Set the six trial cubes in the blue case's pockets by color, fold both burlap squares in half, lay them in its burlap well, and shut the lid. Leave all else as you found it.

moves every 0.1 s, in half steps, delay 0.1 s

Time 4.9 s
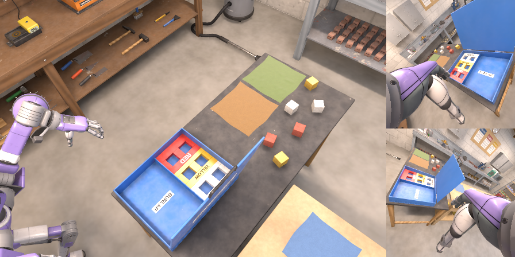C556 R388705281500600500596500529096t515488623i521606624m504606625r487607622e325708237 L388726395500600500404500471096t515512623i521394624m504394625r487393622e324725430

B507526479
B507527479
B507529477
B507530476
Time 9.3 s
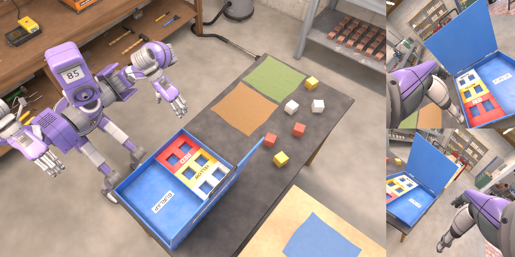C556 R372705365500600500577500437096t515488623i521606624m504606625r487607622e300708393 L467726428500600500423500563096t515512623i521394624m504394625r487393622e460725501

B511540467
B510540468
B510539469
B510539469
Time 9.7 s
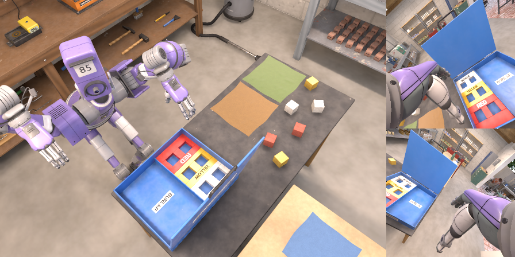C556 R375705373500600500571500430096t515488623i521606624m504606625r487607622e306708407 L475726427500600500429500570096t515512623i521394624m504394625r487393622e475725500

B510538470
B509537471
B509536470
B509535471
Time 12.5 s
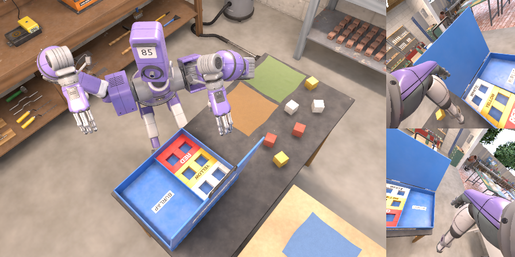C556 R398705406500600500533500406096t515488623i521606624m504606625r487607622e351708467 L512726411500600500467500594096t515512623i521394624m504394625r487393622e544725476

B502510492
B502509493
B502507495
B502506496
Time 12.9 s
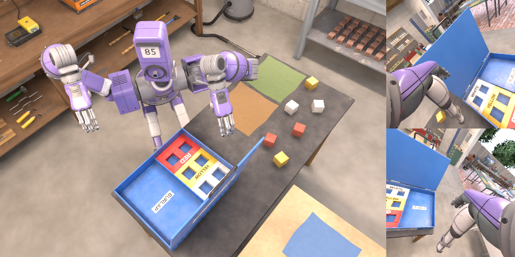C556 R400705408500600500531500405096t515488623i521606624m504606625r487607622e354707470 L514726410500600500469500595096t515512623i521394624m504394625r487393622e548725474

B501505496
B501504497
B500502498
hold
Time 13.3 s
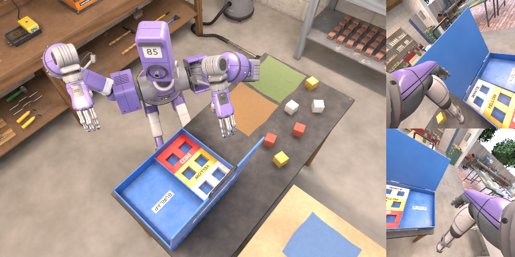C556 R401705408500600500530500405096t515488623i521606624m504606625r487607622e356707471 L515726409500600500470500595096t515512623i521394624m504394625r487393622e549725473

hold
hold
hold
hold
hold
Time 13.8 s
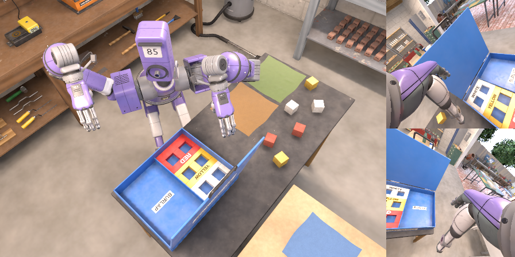C556 R401705408500600500530500405096t515488623i521606624m504606625r487607622e356707471 L515726409500600500470500595096t515512623i521394624m504394625r487393622e549725473

R500502500e496498501 L500502500e504498501
Re491494503 Le506494503
Re488490502 Le508492503
Re486488502 Le507490505
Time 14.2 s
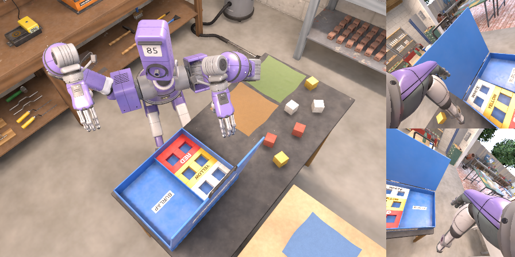C556 R401705408500600500530500405096t515488623i521606624m504606625r487607622e355707471 L515726409500600500470500595096t515512623i521394624m504394625r487393622e550725474

Re485486504 Le509488505
Re483484504 Le509486505
Re481482503 Le511484508
Re479482503 Le511482508
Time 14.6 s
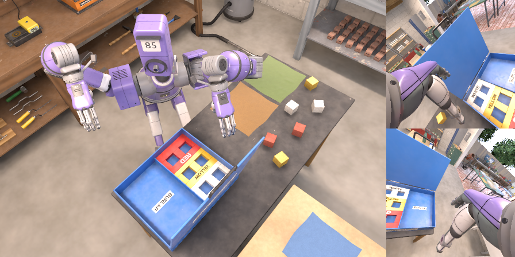C556 R401705408500600500530500405096t515488623i521606624m504606625r487607622e352704472 L515726409500600500470500595096t515512623i521394624m504394625r487393622e552722475

Re481480503 Le511482508
R500502498e481480503 Le511480508
Re481480503 Le511480508
Re481480503 Le511480508
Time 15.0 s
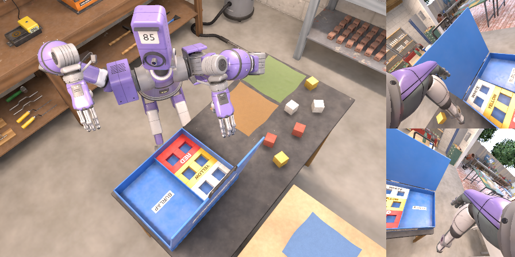C556 R401705408500600500530500405096t515488623i521606624m504606625r487607622e348700473 L515726409500600500470500595096t515512623i521394624m504394625r487393622e554718476

Re481478503 L500502498e511478508
Re482478501 Le511478510
Re482478501 L500502500e509478509
Re484478502 Le509476509
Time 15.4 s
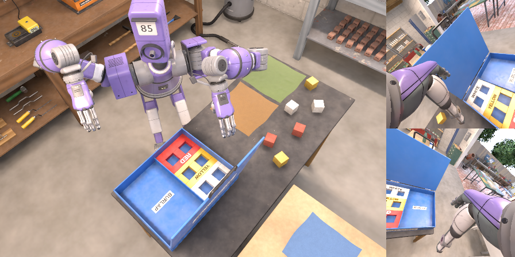C556 R401705408500600500530500405096t515488623i521606624m504606625r487607622e344695473 L515727409500600500470500595096t515512623i521394624m504394625r487393622e556714478

Re484478502 L500500500e507476509
Re484478502 Le507476509
Re486478502 Le507476509
R500498500e488480502 L500500500e505478509
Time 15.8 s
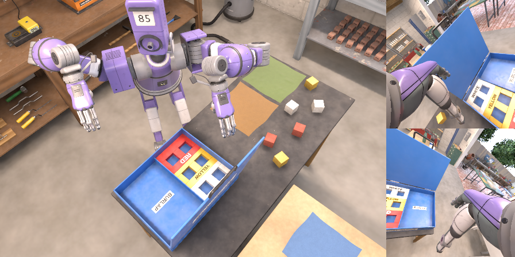C556 R401705408500600500530500405096t515488623i521606624m504606625r487607622e341691474 L515727409500600500470500595096t515512623i521394624m504394625r487393622e558709480

Re490484501 L500500500e503482507
Re492486501 Le503484507
Re494488501 L500498500e501486504
R500498502 L500498500e501490504
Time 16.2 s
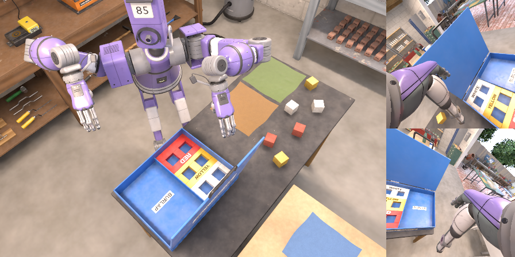C556 R401705408500600500530500405096t515488623i521606624m504606625r487607622e339687474 L515727409500600500470500595096t515512623i521394624m504394625r487393622e559705482

hold
hold
hold
R500498500
hold
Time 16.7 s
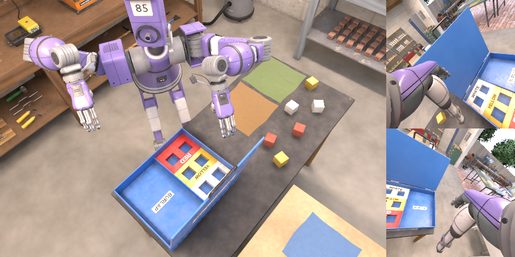C556 R401705408500600500530500405096t515488623i521606624m504606625r487607622e338686474 L515727409500600500470500595096t515512623i521394624m504394625r487393622e559703482

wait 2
R504500501501500496500
R514502502504500488500
R528504504507500477500
R541504508511500465500e493512495
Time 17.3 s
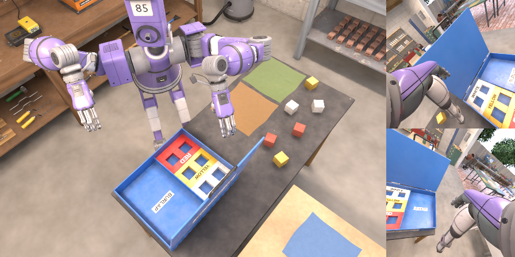C556 R402705409503600501530500405096t515488623i521606624m504606625r487607622e338687474 L515726409500600500470500595096t515512623i521394624m504394625r487393622e559703482

R555500512517502452500e491516495
R566492518523504441500e489524492
R574482519533506430500e486534486
R576466521540508421500e486538484 L500498500
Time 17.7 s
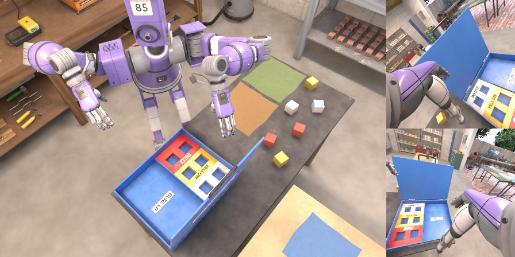C556 R414705411535593512529502404096t515488623i521606624m504606625r487607622e336690472 L515726409500600500470500595096t515512623i521394624m504394625r487393622e559703482

R572446519550510410500e484544484
R564426516561512402500e482552483
R546408503574514396500e485554482
R520400485587516392500e485562482
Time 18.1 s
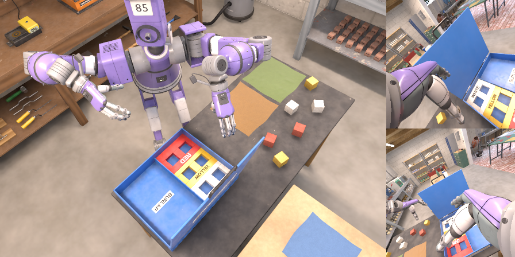C556 R431693416582547532528517405096t515488623i521606624m504606625r487607622e333699469 L515726409500600500470500595096t515512623i521394624m504394625r487393622e559703482

R493396463600516387500e487566480
R463402436612514383500e489570480
R437430410620510386500e493570481
R416468384628506386500
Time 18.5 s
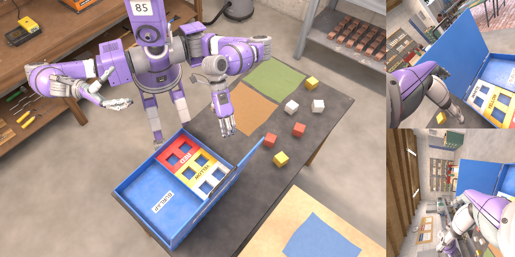C556 R431668409586453522545549426096t515488623i521606624m504606625r487607622e331711465 L515726409500600500470500595096t515512623i521394624m504394625r487393622e559703482

R406514369636504385500
R410568369640500389500
R425616382644496390500
R449654407643496398500e508572489
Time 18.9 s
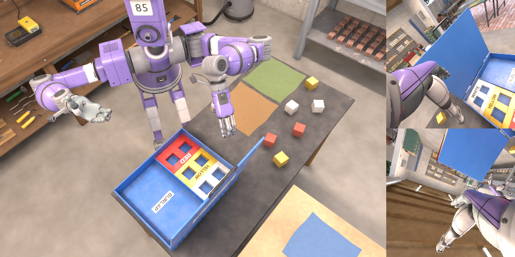C556 R410668380524418448587542474096t515488623i521606624m504606625r487607622e330726461 L515726409500600500470500595096t515512623i521394624m504394625r487393622e559703482

R472684441644496402500e511572492
R493700479641498412500e510568499
R503696509631504424500e512562502
R498680526618512439500e514558502
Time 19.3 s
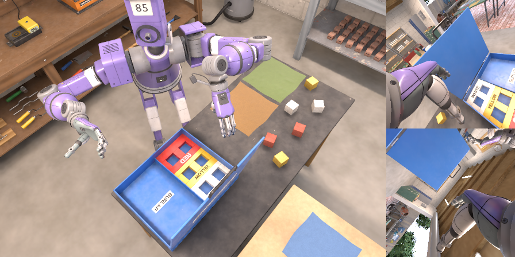C556 R402708365492499400599486492096t515488623i521606624m504606625r487607622e332741460 L515726409500600500470500595096t515512623i521394624m504394625r487393622e559703482

R481662532608518451500e516558504
R463638531594524465500e515552506
R449622529580526478500e517548507
R445608528571526484500e517546507
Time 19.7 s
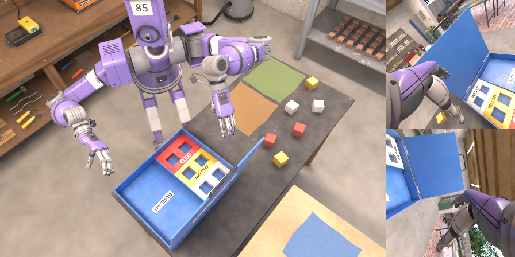C556 R399744372495571430586467461096t515488623i521606624m504606625r487607622e336754461 L515726409500600500470500595096t515512623i521394624m504394625r487393622e559703482

R447598531563524487500e517542509
R455582534556520490500e517536507
R462572535550516493500e516530504
R473558534541512494500e514524504
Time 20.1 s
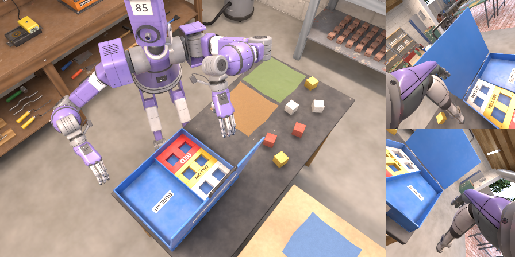C556 R388766381496595470574482435096t515488623i521606624m504606625r487607622e340763463 L515726409500600500470500595096t515512623i521394624m504394625r487393622e559703482

R477546531535510495500e512520504
R484534526527508496500e510516503
R489524519518506499500e506510501
R494514511510504499500
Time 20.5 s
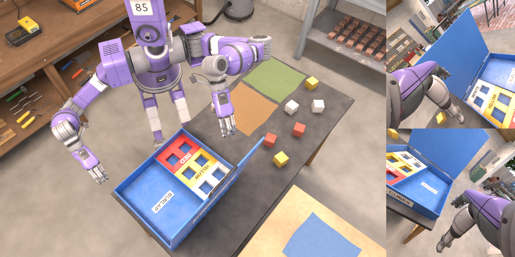C556 R383776388500600495568497427096t515488623i521606624m504606625r487607622e342768464 L515726409500600500470500595096t515512623i521394624m504394625r487393622e559703482

hold
hold
R500500500
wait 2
L500500498
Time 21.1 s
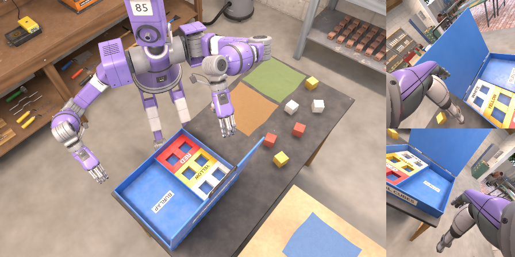C556 R383778390500600500567500426096t515488623i521606624m504606625r487607622e343769464 L515726409500600500470500595096t515512623i521394624m504394625r487393622e559703482

L503502494498502502500
L506506487497504504500e503522492
L511508479495504503500e504532488
L516512474495504505500e506542489
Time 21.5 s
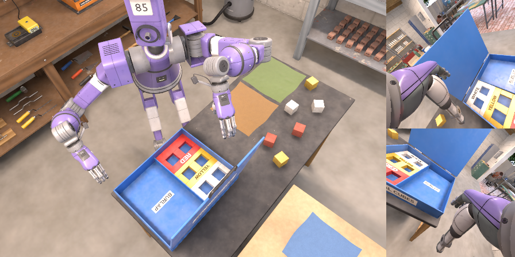C556 R383778390500600499567500426096t515488623i521606624m504606625r487607622e343769464 L515727407498600499472500596096t515512623i521394624m504394625r487393622e559705482

L523516469493504507500e508552489
Re500500500 L531520466491504507500e507562491
L544526464491502507500e509570495
L556536464491500507500e508572501
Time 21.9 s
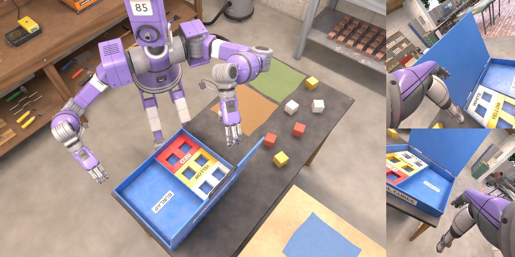C556 R383778390500600499567500426096t515488623i521606624m504606625r487607622e343769464 L520730400494600494475504597096t515512623i521394624m504394625r487393622e560715479

L570544466493498507500e506580503
L583552472493494505500e504582511
L594568482495490503500e504584517
L613580489498484502500r497493498e504584529
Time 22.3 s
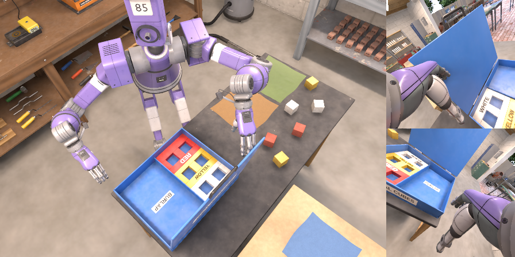C556 R382778390500600499567500426096t515488623i521606624m504606625r487607622e343769464 L534739394489599488473508596096t515512623i521394624m505395626r492400623e562731480

R505502497502500500500 L628596499502480500500r497491498e501584533
R505500497 L630600511504480499500r496490498e499578536
L621600526507480497500m497496499r498498500e496570538
L612596537509480495500r499501500e494562540
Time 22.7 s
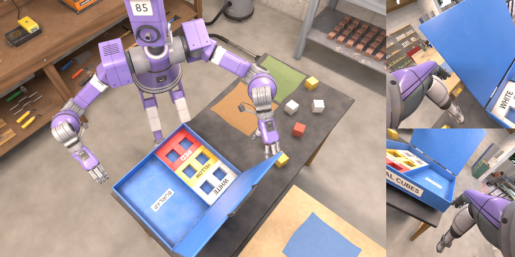C556 R383778390500600500567500426096t515488623i521606624m504606625r487607622e343769464 L559758394491599488462508592096t515512623i521395625m504394625r488391621e562748487

L604592550511482494500e494554540
L591584554511484492500e494546538
L579572552511486492500e495536536
L566562548511488494500e496528530
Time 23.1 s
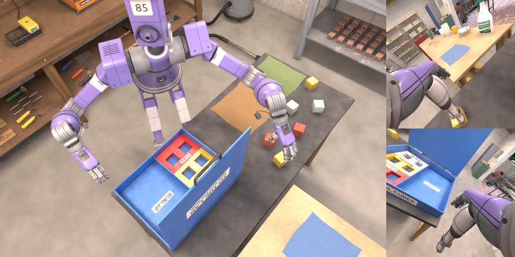C556 R383778390500600500567500426096t515488623i521606624m504606625r487607622e343769464 L580777405496600494451503587096t515512623i521394624m504393625r488393621e561760495

L549546540509490495500e496520524
L534534531507492495500e498516516
L520516517
hold
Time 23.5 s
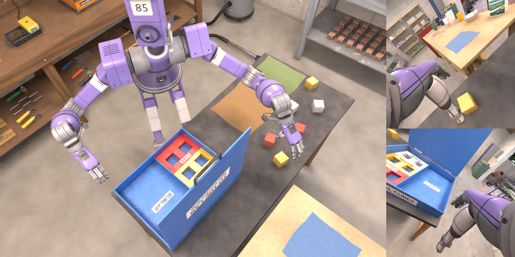C556 R383778390500600500567500426096t515488623i521606624m504606625r487607622e343769464 L590786413500600500445500584096t515512623i521394624m504393625r488393621e560765500

hold
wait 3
Lr500501500
Li501500500m501500500r500514502
Li502500500m502500500r500543494
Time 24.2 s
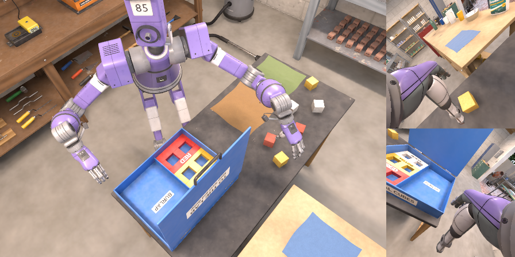C556 R383778390500600500567500426096t515488623i521606624m504606625r487607622e342769464 L590786413500600500445500584096t515512623i521394624m504393625r488393621e560765501

Li502500500r502562467
Lm502500500r503550450
Lr503523456
Lr501504478
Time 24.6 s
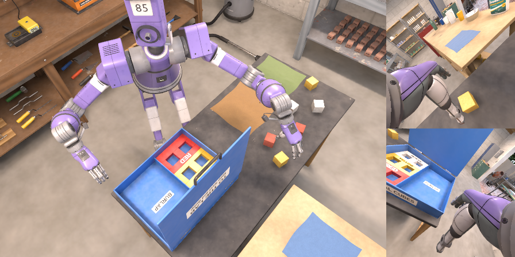C556 R383778390500600500567500426096t515488623i521606624m504606625r487607622e342769464 L590786413500600500445500584096t515512623i523395624m506393625r489457591e560765501

Lr500499491
Lt500499500i501503501m500502500r500499495
L500514500t500494501i501510501m500508500
L500532500502500500500t500488501i500515501m500513500
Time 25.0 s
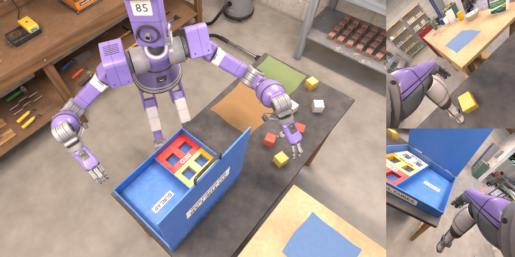C556 R383778390500600500567500426096t515488623i521606624m504606625r487607622e342769464 L590786413500600500445500584096t515512623i523395624m506394625r490460567e560765501

L500550500t500486501i500512500m500513500
L500558502t500489500i500504499m500512500
L500556502t500493500i500504500m500505500
L500548500t500497500m500504500
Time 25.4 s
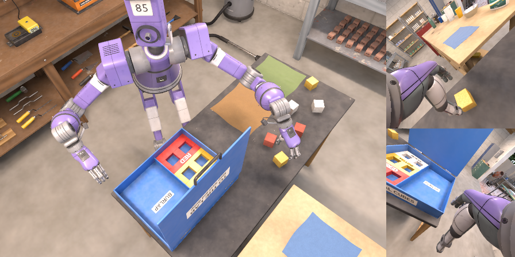C556 R383778390500600500567500426096t515488623i521606624m504606625r487607622e342769464 L590794413500600501445500584073t515497624i524410625m506409625r490460566e559768502

L500528498t500497500i500504500
L498514500t500499500i500501500m500501500
hold
hold
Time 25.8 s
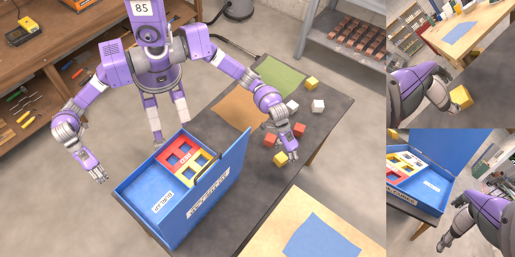C556 R383778390500600500567500426096t515488623i521606624m504606625r487607622e342769464 L590801413500600501445500584066t515494624i524414625m506412625r490460566e558770503

L502498500
hold
hold
L500514500
L500530500
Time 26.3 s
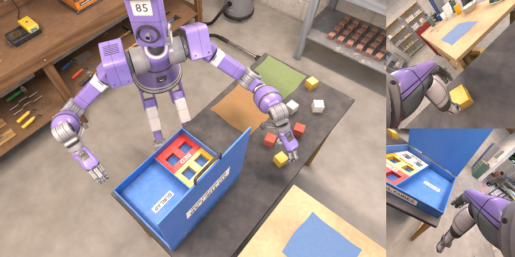C556 R383778390500600500567500426096t515488623i521606624m504606625r487607622e342769464 L590801413500600500445500584066t515494624i524413625m506412625r490460566e558770503

L500542500500502502500
L500540500
L500538500500502500500
L500532500
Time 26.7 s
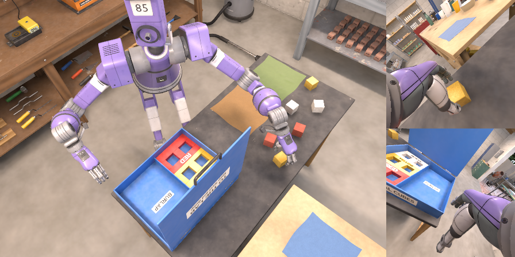C556 R383778390500600500567500426096t515488623i521606624m504606625r487607622e342769464 L590809413499600500446499584066t515494624i524413625m506412625r490460566e556773504

L500518500
L500508500
hold
Lt500497500i500503500m500503500
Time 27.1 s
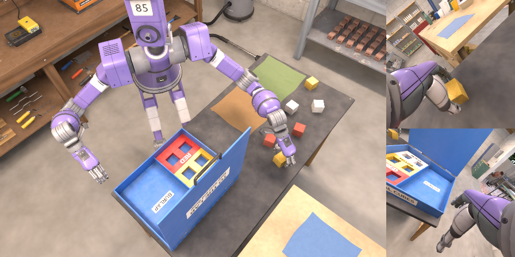C556 R383778390500600500567500426096t515488623i521606624m504606625r487607622e342769464 L590813413500600500447499585066t515494624i524413625m506412625r490460566e555774504

Lt500492500i500509500m500508500
Lt500488500i500512500m500512500
Lt500489500i500511500m500512500
Lt500496500i500502500m500502500
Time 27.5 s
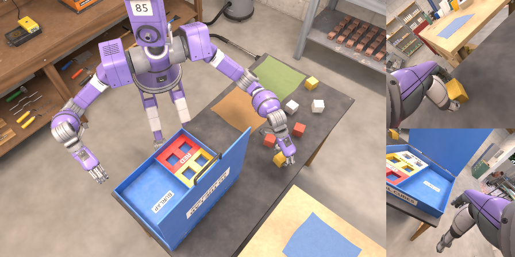C556 R383778390500600500567500426096t515488623i521606624m504606625r487607622e342769464 L590813413500600500447499585048t515486624i524423625m506422625r490460566e555774504

Lt501484498i499506499m500504499r500500498
Lt502468492i498514497m499511496r500500497
Lt504461487i498519495m499517494
Lt504463488r500500497
Lt504461487i499523495m500520494r500500497
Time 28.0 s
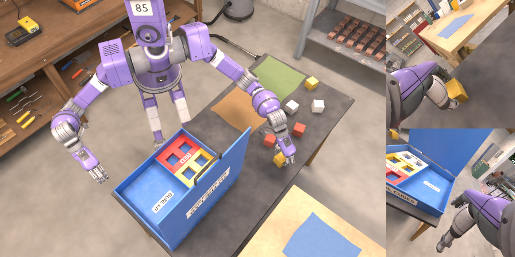C556 R383778390500600500567500426096t515488623i521606624m504606625r487607622e342769464 L590813413500600500447499585044t515482624i523423625m506423625r490460563e555774504

Lt503463488i499522495m500519494
Lt503466490i498520496m500518495r500500497
Lt502470492i498517497m499515496
L500494502t502475494i498514497m499512497r500499497
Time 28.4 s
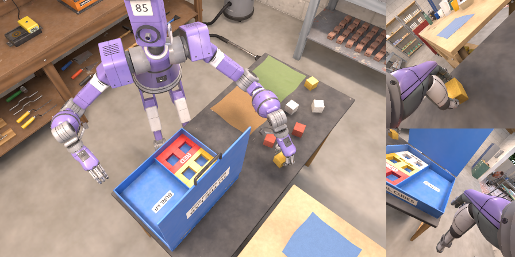C556 R383778390500600500567500426096t515488623i521606624m504606625r487607622e342769464 L590813413500600500447500585044t515482624i524424625m507423625r490460560e555774504

L500472502t502478495i499513498
L500442500t502480496m500511498
L500410498r499499499
L492396499
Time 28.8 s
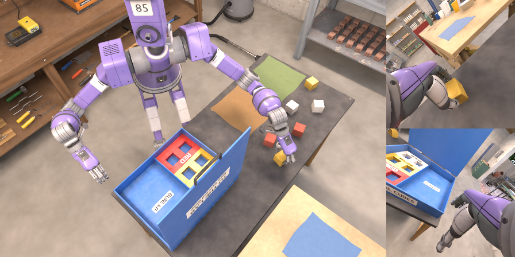C556 R383778390500600500567500426096t515488623i521606624m504606625r487607622e342769464 L590807413500600500446500584045t515483625i524424625m506423625r490459557e556772504

L460412496500498502500t502477495r500499499
L424448495502496502500t502476495m499511497r500499499
L396478491501494504500t502475494i499513497
R500500500 L388492489501492504500m499512496
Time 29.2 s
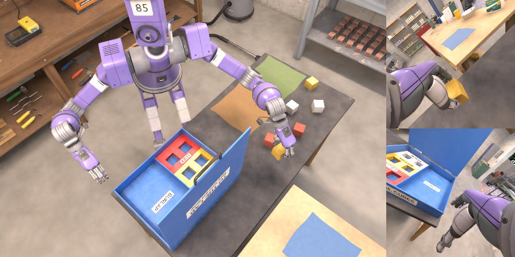C556 R383778390500600500567500426096t515488623i521606624m504606625r487607622e342769464 L583791412499600500445499584045t515483625i524424626m506424625r490457556e558769502

L384500489501492504500t502474494i499514497
L388500489501492504500
L387500487499494504500t502472493i498515497m500512496
L387500487499494504500
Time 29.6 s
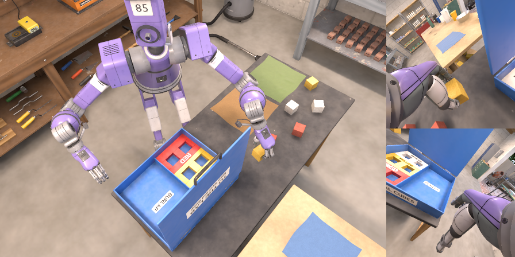C556 R383778390500600500567500426096t515488623i521606624m504606625r487607622e342769464 L559790410497600501441497580044t515484625i524424625m506424625r490457556e553774497

L385498487501492504500
L389498487501492504500
L387498485501494504500
L389500484501494504500e447512450
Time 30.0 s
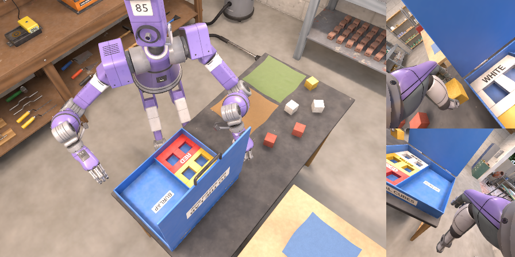C556 R383778390500600500567500426096t515488623i521606624m504606625r487607622e342769464 L535790408494600500436496577044t515483624i523424625m506424625r490457556e543779488

L390498482501492504500e443508447
L388498479501492506500e435506446
L388498477499494506500e449492446
L386500475499494504500e479462440
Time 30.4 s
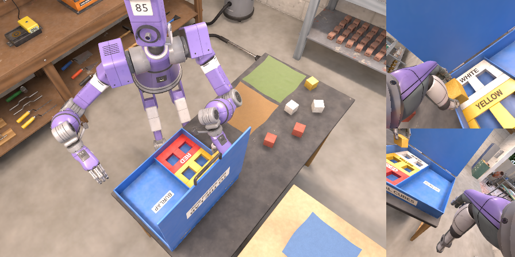C556 R383778390500600500567500426096t515488623i521606624m504606625r487607622e342769464 L512790405491600501432493573044t515483624i523424625m506424625r490457556e531782478

L390504476501492504500e489448438
L400510477501492504500e478454444
L418526482e478470460
L443540488500498502500e489482478
